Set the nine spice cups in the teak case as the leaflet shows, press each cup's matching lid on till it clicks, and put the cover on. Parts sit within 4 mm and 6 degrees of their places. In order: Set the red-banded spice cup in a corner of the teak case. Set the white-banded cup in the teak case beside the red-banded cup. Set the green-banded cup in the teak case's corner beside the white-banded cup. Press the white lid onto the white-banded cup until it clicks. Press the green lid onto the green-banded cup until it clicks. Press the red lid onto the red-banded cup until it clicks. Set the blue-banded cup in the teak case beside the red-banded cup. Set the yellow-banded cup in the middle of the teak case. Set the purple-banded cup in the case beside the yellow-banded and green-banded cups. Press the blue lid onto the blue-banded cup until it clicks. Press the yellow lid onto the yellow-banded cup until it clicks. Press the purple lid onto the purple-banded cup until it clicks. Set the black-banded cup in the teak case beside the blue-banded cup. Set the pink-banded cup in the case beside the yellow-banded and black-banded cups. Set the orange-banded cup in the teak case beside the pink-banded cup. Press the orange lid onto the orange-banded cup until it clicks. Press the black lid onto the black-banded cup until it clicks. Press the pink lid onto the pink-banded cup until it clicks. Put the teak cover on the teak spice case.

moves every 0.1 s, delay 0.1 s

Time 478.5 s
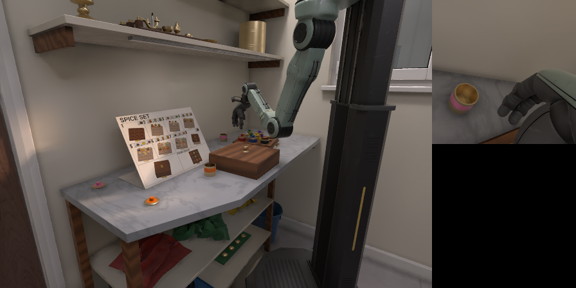C515 R532570618501600499473501596071t519511649i531601650m509601650r486548579e572552520

R455515529501495501500
R469518520501496501500
R484519510502497501500
R495513503
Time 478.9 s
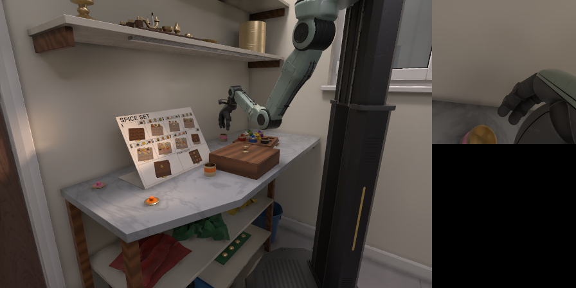C515 R513575630501600498466502594071t519511649i531601650m509601650r486548580e563545531

hold
R501501500
hold
R500503500t500502500i500499500m500498500
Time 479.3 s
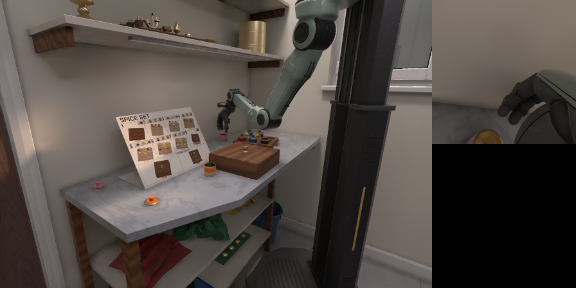C515 R511579631500600500465500594071t519511649i531601650m509601650r486548580e563545530

R501509500t500505500i500495500m500495500
R501517499t500508500i500492500m500491500
R501520499t500510500i500489500m500490500
R500518500t500511500i500489500m500489500
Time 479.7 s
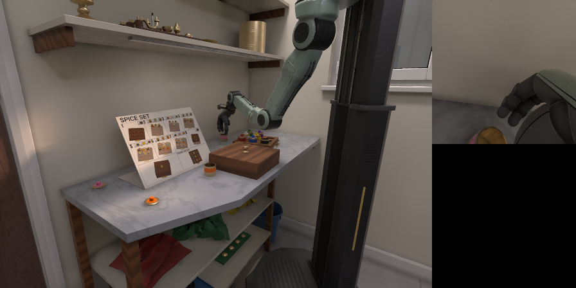C515 R512583631500600500465500594062t519515649i531597650m508596650r486548580e564546529

R500513500t500510500i500494500m500495500
R500510500t500498500i500495500m500495500
Rt500500499i499498499m500498499
Rt500505499i499496499m500496499r500500498
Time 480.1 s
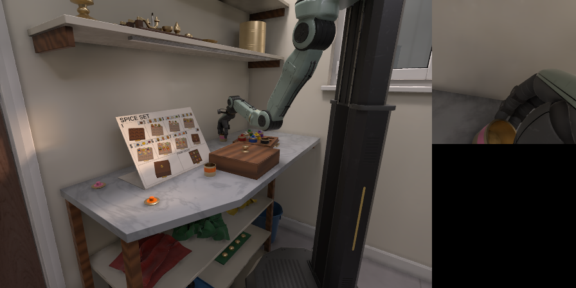C515 R511589631500600500465500594047t519523649i531588650m508588650r486548580e564547528

R500501499t501512498i499496499m500496499r500500496
R500499499t501512498
R500488500t501513498i500495499m500495499r500500496
R501476500t501511498i500494499m499494498r500500497
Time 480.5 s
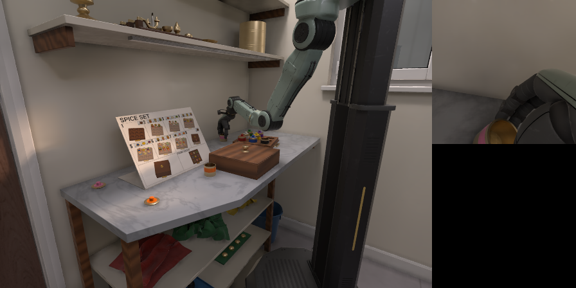C515 R512589631500600500465500594045t519523648i531587650m508587650r486548576e564547528

R507470498r500500497
R516470495499501500500i499494499r500501497
R531469490499502500500
R545468486500502500500r500501497
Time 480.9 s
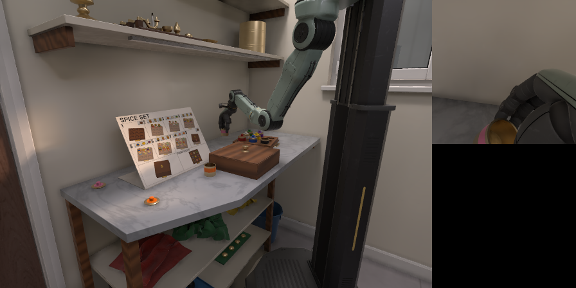C515 R515578630500600500465500594045t520523648i531586650m508587649r486549573e565547529

R553472483499503500500
R557478482499503500500r500501497
R560487481499503499500
R561495480499503499500
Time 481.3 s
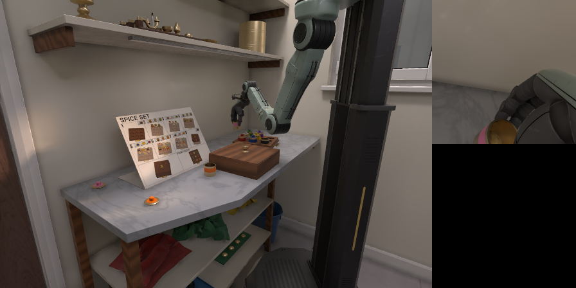C515 R537565623499600501469499595045t520523648i531586650m508587649r486550570e574551524

R561499480499503499500t500511499r500501499
R562502480499503499500
R560506481499503500500
R554509483499503500500
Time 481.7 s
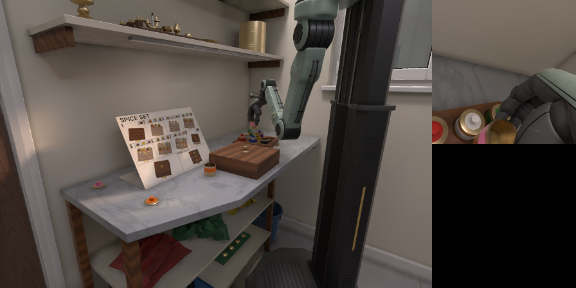C515 R563564614499600501474499596045t519523648i531586650m508587649r486551568e584556515

R539513488499502499500
R522515493
R510511496499501499500
R503504499
